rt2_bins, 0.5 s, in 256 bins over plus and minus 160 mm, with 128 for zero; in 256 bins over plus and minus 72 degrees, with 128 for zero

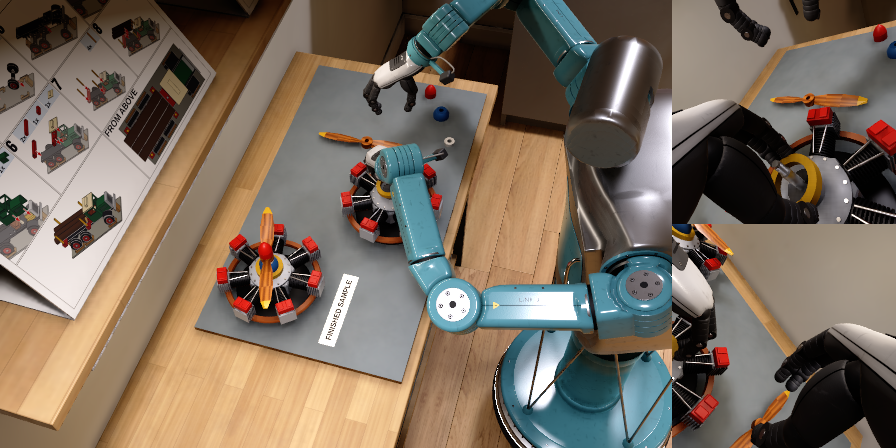R 499 -279 215, 0 0 -100, 100 0 0, 47, tips 15 16 125, 21 77 125, 4 78 125. L 508 -145 128, -13 -9 -99, -58 81 0, 48, tips 15 -13 124, 21 -76 125, 4 -76 126. Base. Camera 491 908 1427, 8 -59 -81, -100 -3 -7

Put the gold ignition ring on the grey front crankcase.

0 128 128 128 128 128 128 131 128 128 128 128 128 128 128 128 128 127 128 122 129 128 128 167 128 128 128 128 128 128 128 128 128 128 128 128
